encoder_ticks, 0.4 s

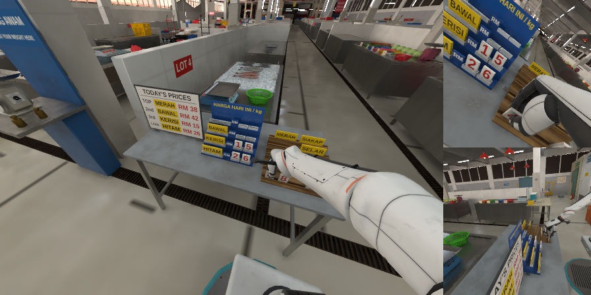R joints -15 -9 134 -38 19 39, 544 113 51, 8 1 -100, 100 2 8, 6, tips 22 51 176, 34 78 178, 9 79 178, -14 57 93, -30 55 84. Torso joints 351. Base. Head 20 42. Camera 19 185 637, 70 26 -67, 34 -94 0
1880,1950,3577,1611,2259,2486,6,22,51,176,34,78,178,9,79,178,-14,57,93,-30,55,84,351,0,0,2048,2276,2522

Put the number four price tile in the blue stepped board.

1881,1940,3569,1639,2275,2448,0,23,60,174,33,74,177,8,75,177,-14,58,89,-30,56,81,351,0,0,2048,2274,2522
